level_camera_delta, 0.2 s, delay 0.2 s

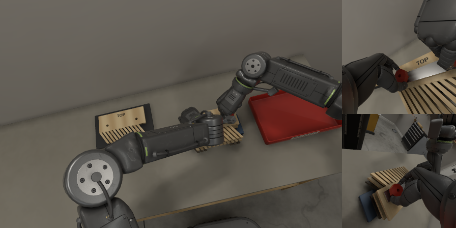R 117 693 313, 0 100 0, -76 0 -65, 19, tips 12 18 104, 13 61 105, 5 37 53, -9 36 47, -18 35 43. L 0 693 290, 0 100 0, 50 0 -87, 19, tips 12 -18 104, 13 -62 106, 5 -38 53, -8 -36 47, -18 -35 43. Base. Camera 814, -10 90 43, 99 11 0

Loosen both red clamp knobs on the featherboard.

R500501500501527500502t500499500i500502500m500500501r500500500l500500500 L500500500500527500503t500502500i500497500m500499500r500500499l500499500 B500500500
